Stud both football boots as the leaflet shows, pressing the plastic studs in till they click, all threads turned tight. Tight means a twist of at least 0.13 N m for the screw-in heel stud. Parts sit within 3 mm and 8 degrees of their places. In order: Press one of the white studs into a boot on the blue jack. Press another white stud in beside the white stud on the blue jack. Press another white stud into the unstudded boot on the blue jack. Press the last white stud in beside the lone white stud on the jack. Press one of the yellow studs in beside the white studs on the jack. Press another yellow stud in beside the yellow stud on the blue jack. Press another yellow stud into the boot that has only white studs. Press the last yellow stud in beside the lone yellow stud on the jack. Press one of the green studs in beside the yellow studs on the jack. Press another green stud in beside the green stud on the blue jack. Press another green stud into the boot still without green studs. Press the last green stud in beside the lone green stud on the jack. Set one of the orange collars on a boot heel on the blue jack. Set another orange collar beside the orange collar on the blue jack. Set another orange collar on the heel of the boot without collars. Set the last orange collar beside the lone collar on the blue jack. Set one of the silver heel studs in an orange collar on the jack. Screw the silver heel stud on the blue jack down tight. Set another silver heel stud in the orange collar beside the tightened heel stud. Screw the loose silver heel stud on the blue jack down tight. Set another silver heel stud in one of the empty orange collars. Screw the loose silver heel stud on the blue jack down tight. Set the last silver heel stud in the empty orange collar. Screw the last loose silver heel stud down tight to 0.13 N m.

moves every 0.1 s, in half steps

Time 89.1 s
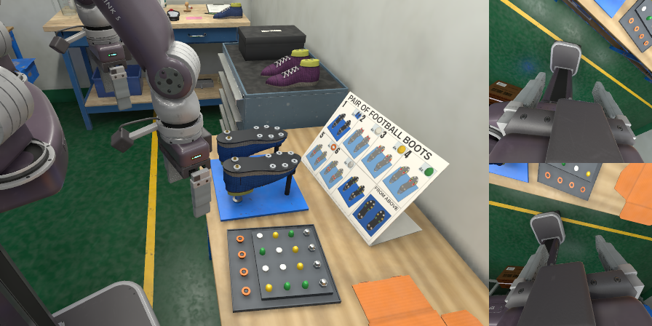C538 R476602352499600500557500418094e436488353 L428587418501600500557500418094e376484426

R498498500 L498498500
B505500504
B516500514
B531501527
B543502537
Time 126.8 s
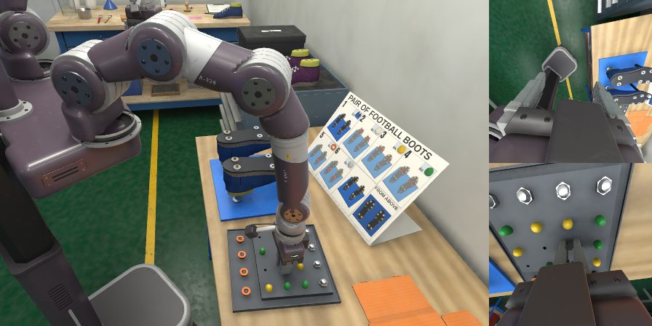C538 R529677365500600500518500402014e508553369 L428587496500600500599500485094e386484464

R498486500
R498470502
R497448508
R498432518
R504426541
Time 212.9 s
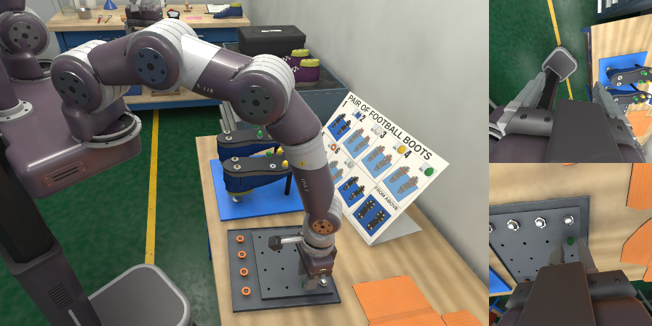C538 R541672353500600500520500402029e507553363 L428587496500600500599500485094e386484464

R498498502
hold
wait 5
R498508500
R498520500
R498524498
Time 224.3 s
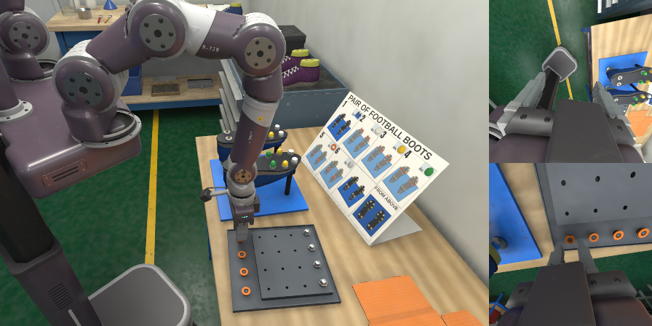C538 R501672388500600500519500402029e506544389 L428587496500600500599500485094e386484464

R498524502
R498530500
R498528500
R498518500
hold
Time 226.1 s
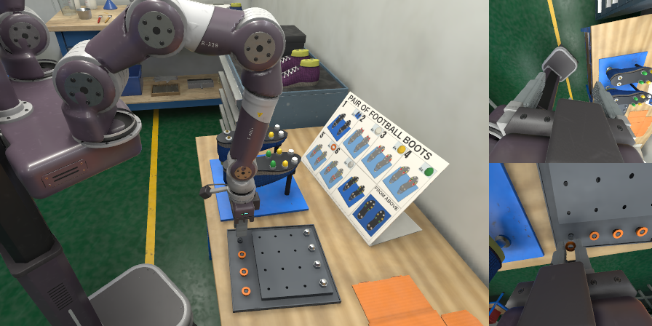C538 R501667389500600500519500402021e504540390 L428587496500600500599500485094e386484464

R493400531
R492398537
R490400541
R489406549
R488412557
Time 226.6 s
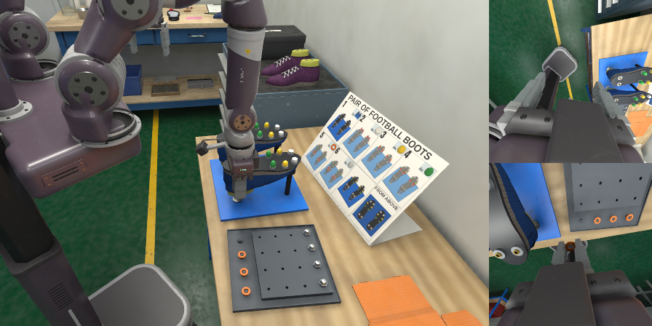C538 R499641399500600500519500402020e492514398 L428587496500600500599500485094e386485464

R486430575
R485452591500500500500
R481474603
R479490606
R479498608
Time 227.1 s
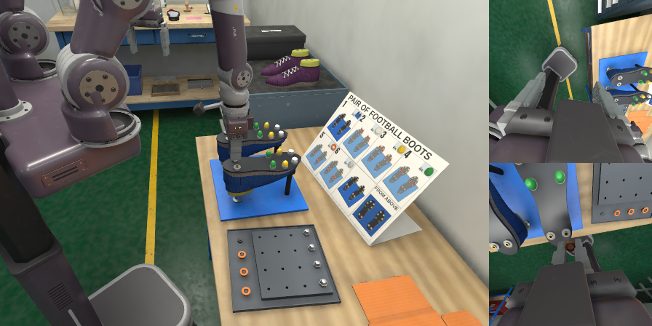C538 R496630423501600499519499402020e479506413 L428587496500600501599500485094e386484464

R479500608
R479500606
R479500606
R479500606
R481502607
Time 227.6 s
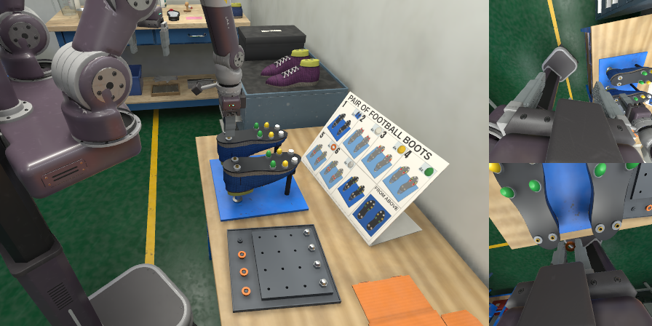C538 R492630449501600499519499402020e471510429 L428587496500600501599500485094e386484464

R482510597
R484516581
R489524547
R496526518
R500516502
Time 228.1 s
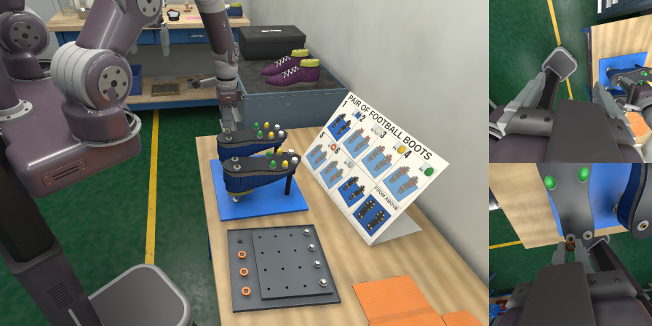C538 R489636469500600499519499402020e469518439 L428587496500600500599500485094e386484463

hold
hold
hold
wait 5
R500498498
hold
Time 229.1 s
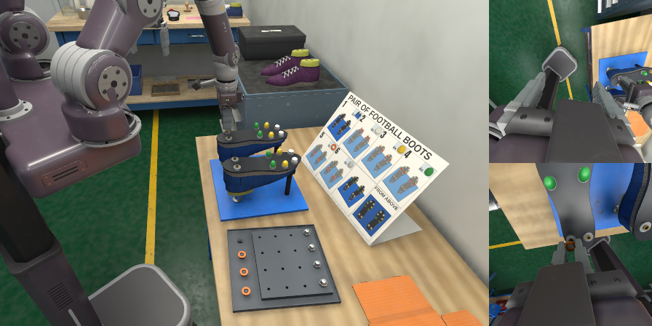C538 R489636469500600500519500402020e469519439 L428587496500600500599500485094e386484464

hold
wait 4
R500512498
R500524496
R500522496
R498512498
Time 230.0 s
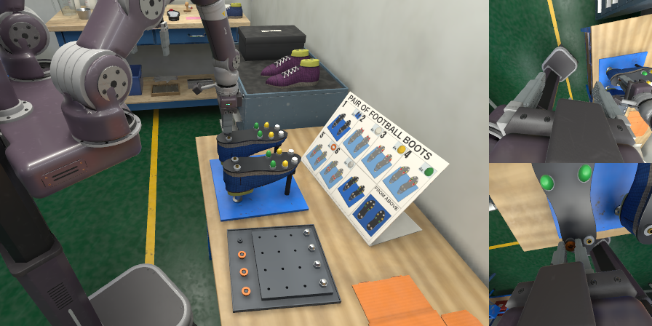C538 R490640468500600500519500402020e470522440 L428587496500600500599500485094e386484464

R498506498
R498504498
R498504498
hold
hold
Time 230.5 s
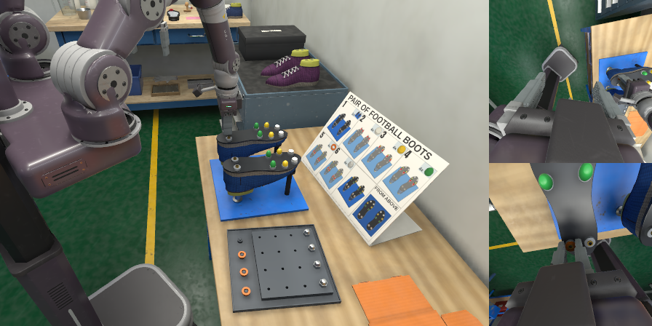C538 R489642468500600500519500402020e470523441 L428587496500600500599500485094e386484464

R498500498500500500510
hold
R498498498
R500486500
R500472496
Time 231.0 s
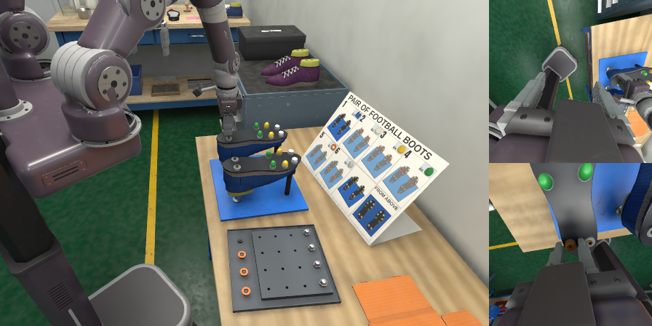C538 R489641469500600500519500402030e470522441 L428587496500600500599500485094e386484464

R502456476
R505450452
R510466423
R514486401
R517498391
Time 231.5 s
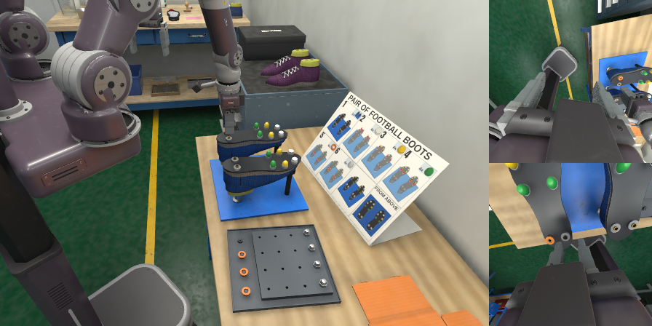C538 R491632454500600500519500402030e472512430 L428587496500600500599500485094e386484464

R518500387
R516498387
R514498389
R516498389
R516500389
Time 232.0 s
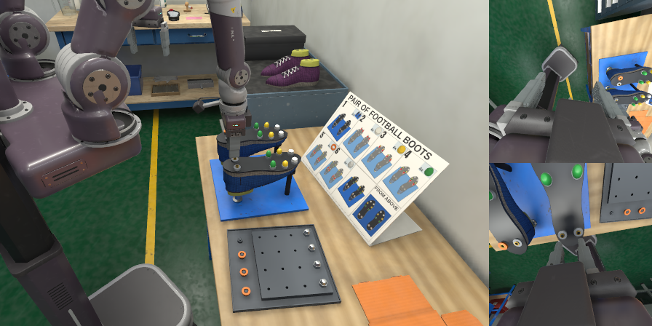C538 R495632427500600501519501402030e480507414 L428587496500600500599500485094e386484464

R516508389
R515520391
R514538399e541534432 Le500498500
R512558405
R513570417
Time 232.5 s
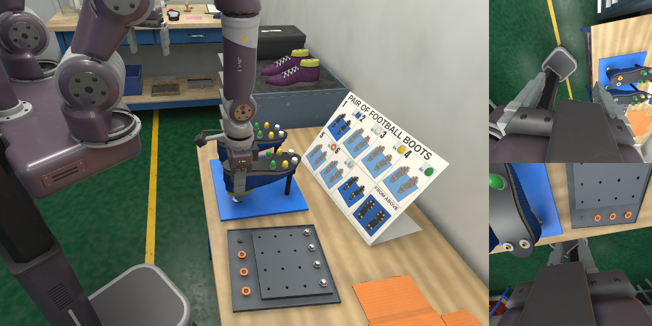C538 R499640397500600500519500402030e491513396 L428587496501600500599500485094e386484464

R512576423e549574437
R514578425e547578436
R511580429e539580436 Le500500500
R506580442
R504576458
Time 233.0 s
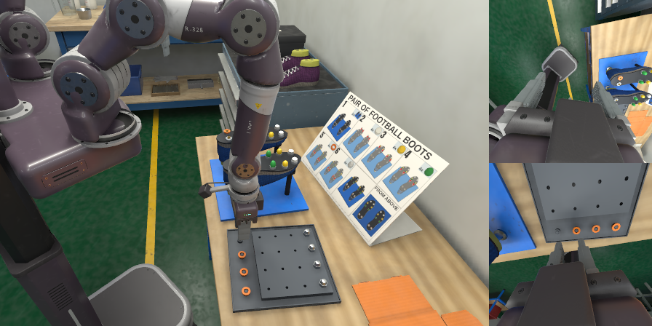C538 R502662378499600501519501402030e502534378 L428587496500600500599500485094e386484464

R502560478
R499538492
R498518500
hold
R498498500
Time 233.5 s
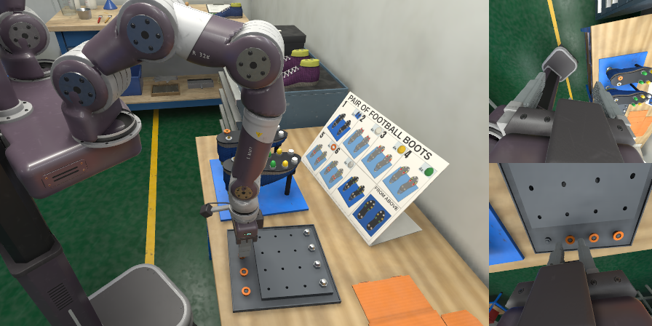C538 R503672375500600500519500402030e505544375 L428587496500600500599500485094e386484464

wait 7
R496498502
hold
hold
hold
hold
hold
hold
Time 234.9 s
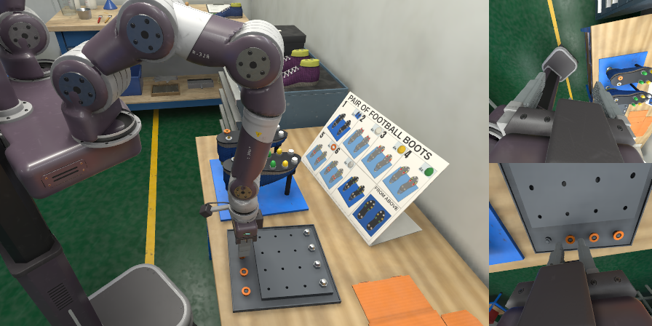C538 R502671375500600500519500402030e505544375 L428587496500600500599500485094e386484464

R498504500
R498512502
R498522502
R496530500
R498526500
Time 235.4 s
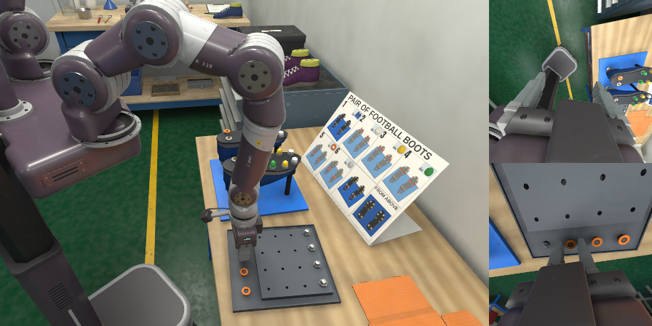C538 R502677375500600500519500402030e505549376 L428587496500600500599500485094e386484464

R498516500
hold
hold
hold
R496498500500500500470
hold
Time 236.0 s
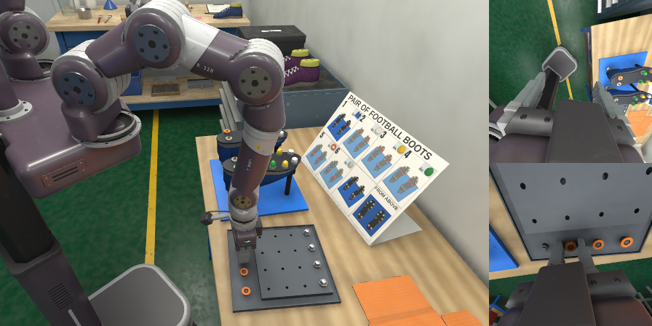C538 R502679375500600500519500402020e506551376 L428587496500600500599500485094e386484464

hold
hold
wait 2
R498486500
R498470502
R497446506
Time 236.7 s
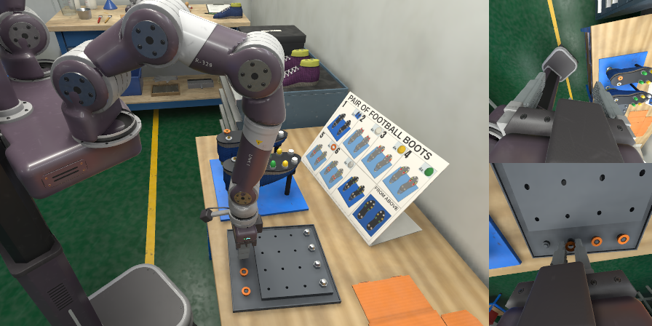C538 R502674376500600500519500402020e505548376 L428587496500600501599500485094e386484464

R495424512
R493412529
R491412547
R488414559
R487416565
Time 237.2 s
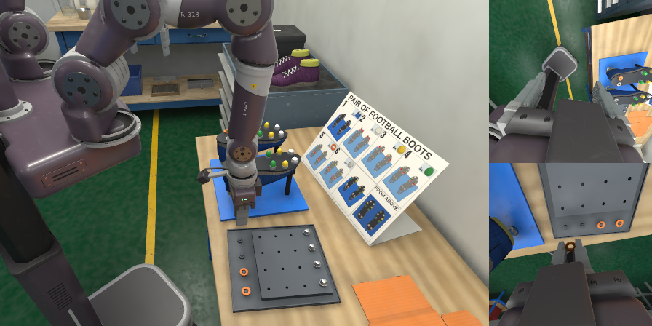C538 R501652387500600500519500402020e499527385 L428587496500600501599500485094e386484464

R487414565
R487418567e437426550 Le500498500
R486426575e432438551
R483436583e438452552
R484454593
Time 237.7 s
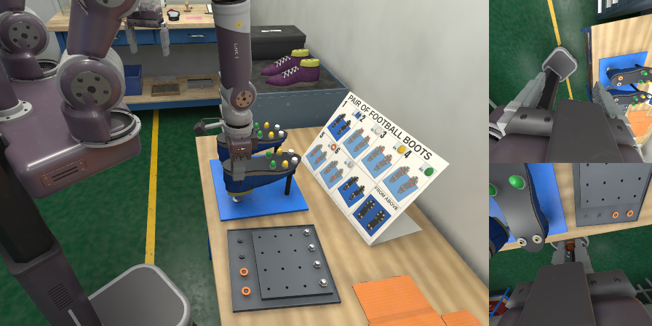C538 R498632406501600499519499402020e483508400 L428587496500600501599500485094e386484464

R484474601
R483488605
R481496609
R481500609
R481500607
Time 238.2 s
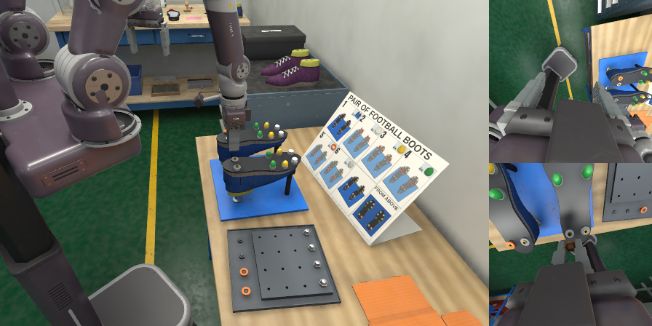C538 R495631434500600499519499402020e475508417 L428587496500600501599500485094e386484464

R481500607
R481500607
R482508597
R486518579
R493524548
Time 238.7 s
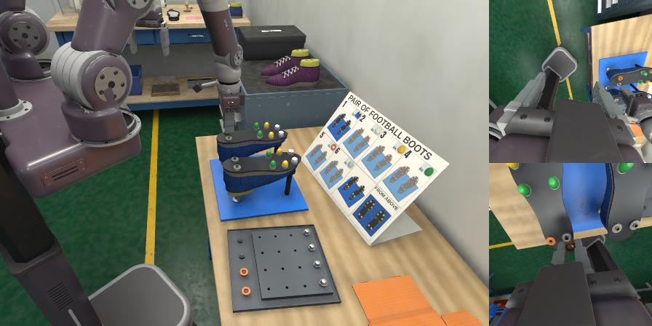C538 R491633459500600499519499402020e470514431 L428587496500600500599500485094e386484464

R496524516
R498516502
hold
hold
hold
hold
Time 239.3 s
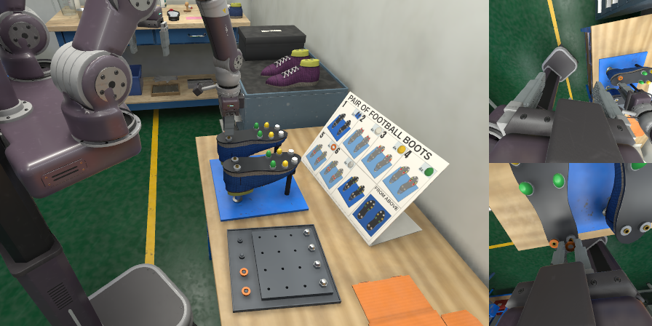C538 R491636460500600500519500402020e470517434 L428587496500600500599500485094e386484464

hold
R500500496
hold
hold
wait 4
R498510498
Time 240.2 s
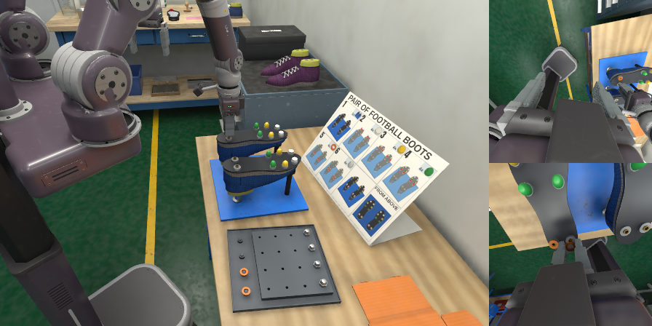C538 R491637459500600500519500402020e471517434 L428587496500600500599500485094e386484464

R498522498
R498520500
R500510500
R500506498
R498504498
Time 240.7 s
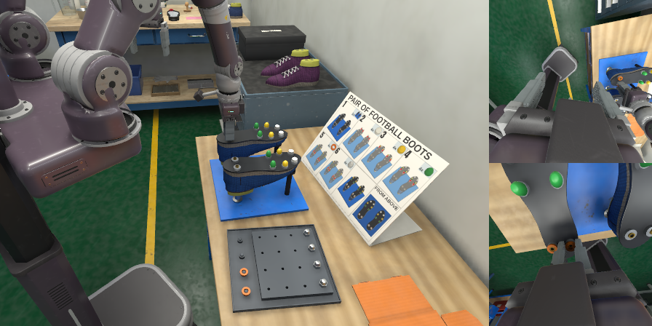C538 R491641459500600500519500402020e472521435 L428587496500600500599500485094e386484464

R498502498
R498502500
hold
hold
hold
R498500498500500500510
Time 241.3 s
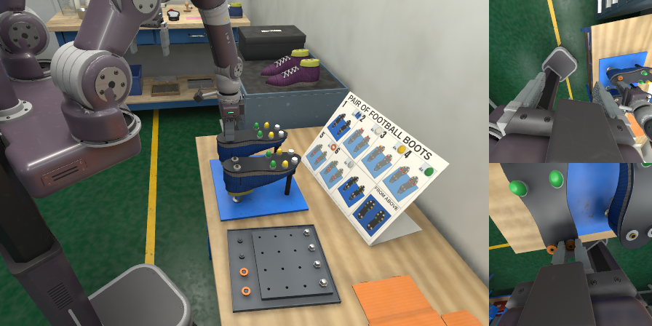C538 R491642460500600500519500402020e472521435 L428587496500600500599500485094e386484464

hold
hold
hold
R500490498
R500478498
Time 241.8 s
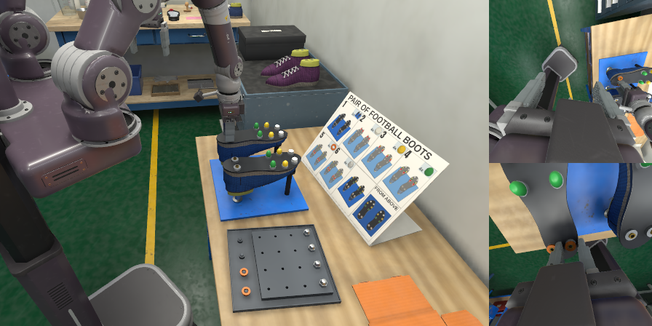C538 R491641459500600500519500402030e472521435 L428587496500600500599500485094e386484464

R499464486
R502452466
R508458439
R513478409
R515494393
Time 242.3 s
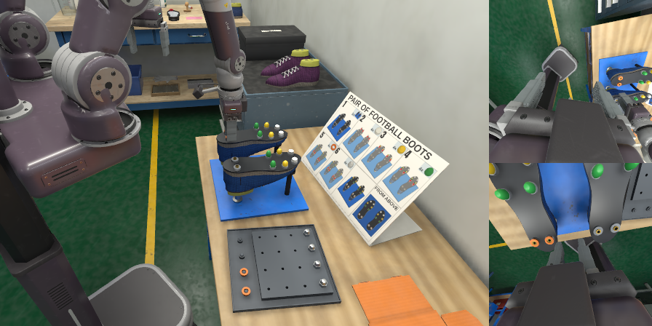C538 R493632444500600500519500402030e472511426 L428587496500600500599500485094e386484464

R516498389
R514500387
R514498389
R514500389
R514506389
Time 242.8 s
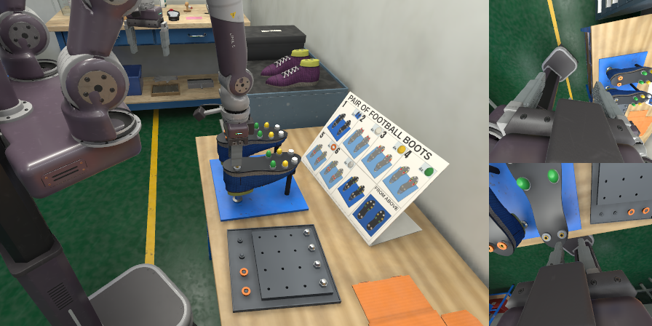C538 R497632415500600501519501402030e479507408 L428587496500600500599500485094e386484464

R515518391
R515532393
R512546399
R512558405e531556429 Le500498500
R511564409e514566427 Le500496500
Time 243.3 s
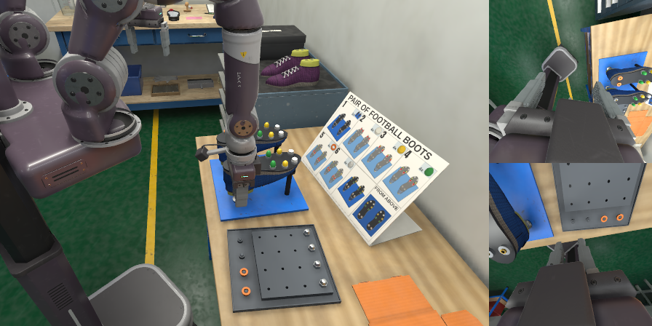C538 R500644388499600500519500402030e490516390 L428587496500600500599500485094e386484464

R511564411e502568426 Le502498502
R511564411e495570427 Le502498500
R511564413e495570429 Le500498500
R510568421e496572437 Le502500500
R507570436e499574450 Le502500500
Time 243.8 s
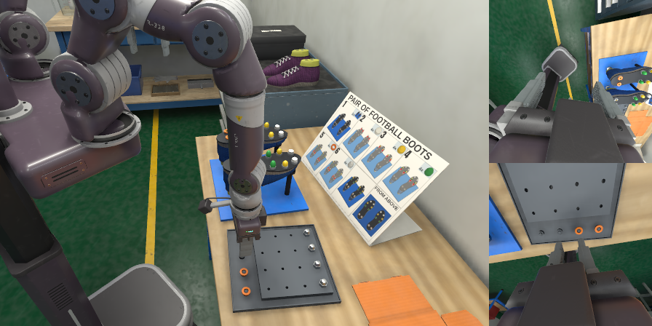C538 R503662366499600501519501402030e490534371 L428587496500600500599500485094e386484464

R504562458e504564466 Le500500502
R500548480
R499528494
hold
hold
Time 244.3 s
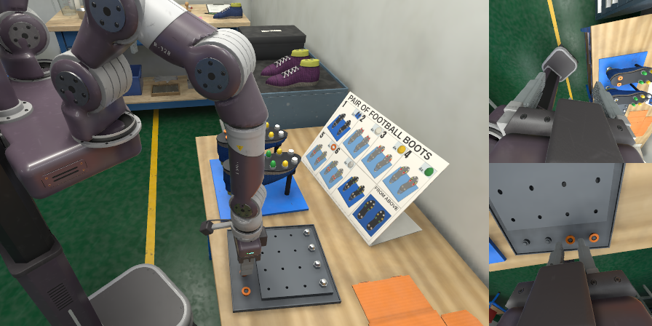C538 R504671362500600500519500402030e492545366 L428587496500600500599500485094e387484464

hold
hold
hold
hold
R496498502
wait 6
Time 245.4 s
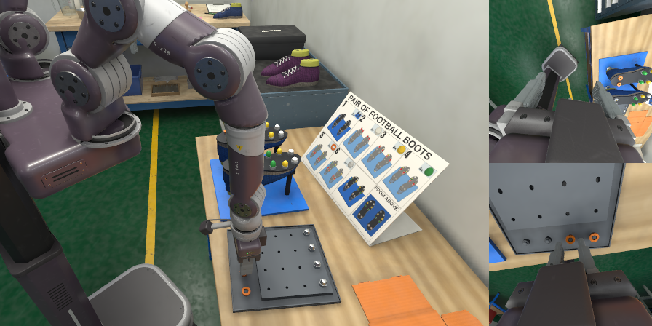C538 R504671362500600500519500402030e492545366 L428587496500600500599500485094e387484464

R498504502
R498512502
R498522500e492526501 Le500500500
R498530500
R498526500
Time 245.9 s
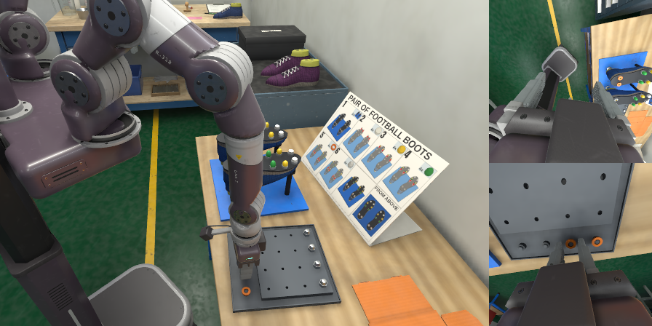C538 R504677363500600500519500402030e491550367 L428587496500600501599500485094e387484464

R500514500
R498506500
hold
hold
hold
R498498500500500500470
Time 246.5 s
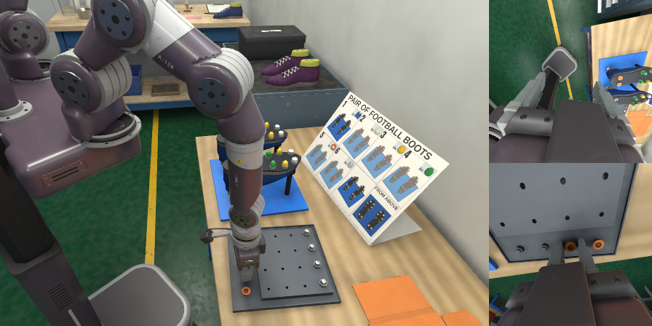C538 R504679362500600500519500402030e491553366 L428587496500600500599500485094e387484464

hold
hold
hold
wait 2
R498484502
R498466502
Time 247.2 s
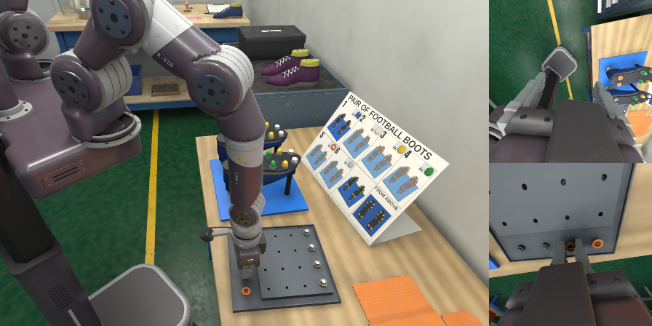C538 R504677363500600500519500402020e491552367 L428587496500600501599500485094e387484464

R495442508
R494422517
R492416541
R489420565
R488424579
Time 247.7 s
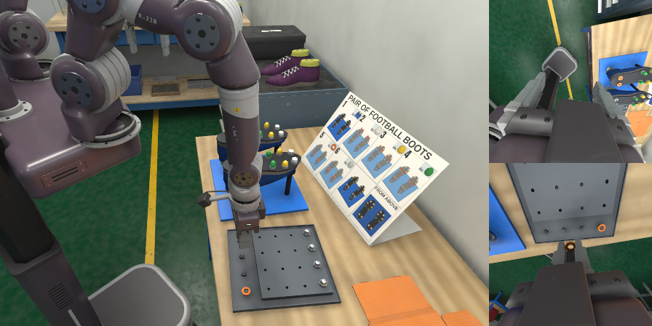C538 R503656373500600499519499402020e487533374 L428587496500600501599500485094e387484464

R487426583
R487428583
R487428585
R487430587
R487436589
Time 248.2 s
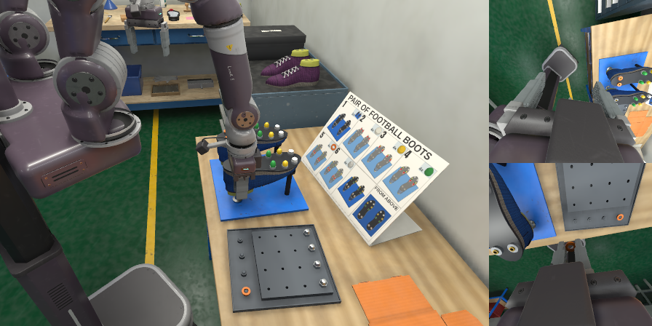C538 R500638395500600499519499402020e477516390 L428587496500600501599500485094e387484464

R486446595
R486460601
R485478607
R485494609
R486508601
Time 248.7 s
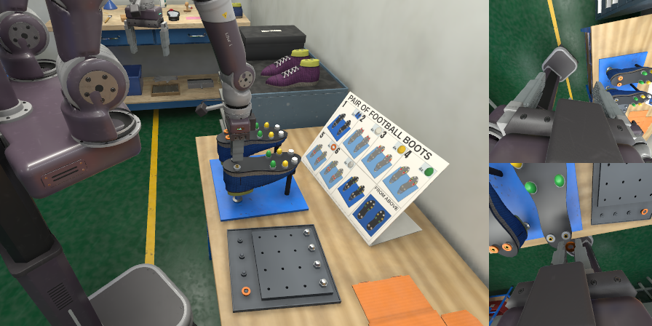C538 R497631423500600498519498402020e470511405 L428587496500600501599500485094e387484464

R487518583
R493524550504502500500
R496526518
R498518502
hold
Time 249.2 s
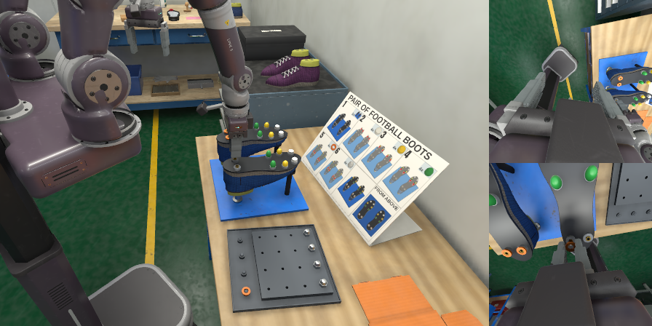C538 R497637432500600500518500402020e472517413 L428587496500600500599500485094e386483464

hold
hold
hold
hold
hold
R498510500
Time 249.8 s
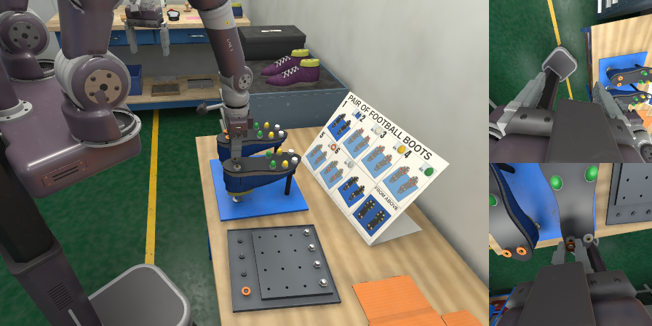C538 R497637432500600500518500402020e472517413 L428587496500600500599500485094e386483464

R496522500
R496520500
R498510500
R498506498
R498504498
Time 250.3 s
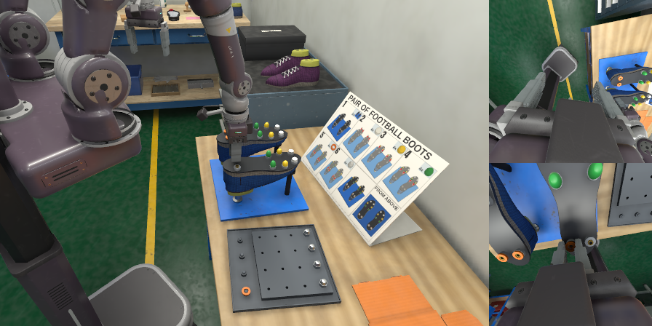C538 R497641432500600500518500402020e473520414 L428587496500600500599500485094e386483464

R498506498
hold
hold
R498504498
R500500498
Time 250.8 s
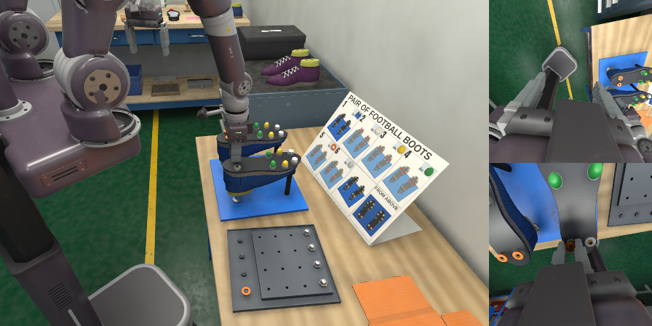C538 R497641432500600500518500402020e473520414 L428587496500600500599500485094e387484464

R500500500
R498500500
R496500500
R494500499
R494500497
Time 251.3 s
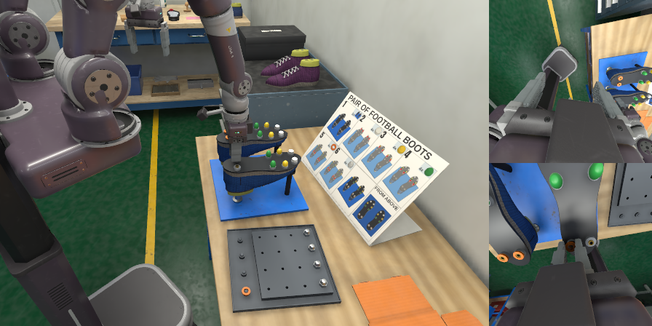C538 R497641432500600500518500402020e473520415 L428587496500600500599500485094e387484464

R494500495
R497500494
hold
R500500496
R502502498
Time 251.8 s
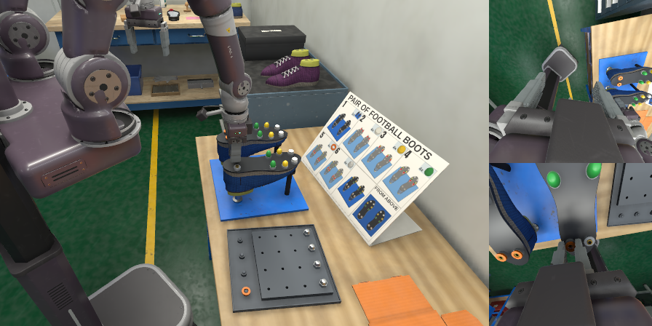C538 R496641432500600500518500402020e473520414 L428587496500600500599500485094e386483464

R502502500
R502502502
R498502502
R496502500
hold
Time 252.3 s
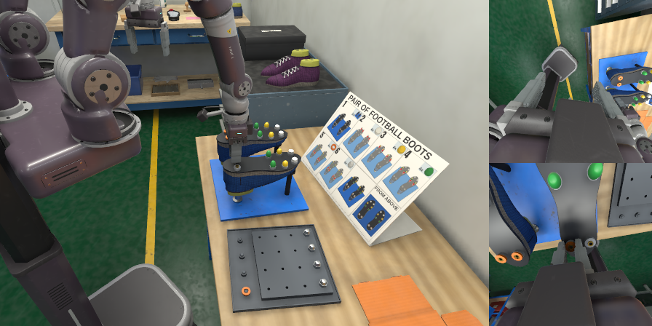C538 R497641432500600500518500402020e474520415 L428587496500600500599500485094e387483464

hold
hold
R498502500500500500510
hold
hold
R498498498
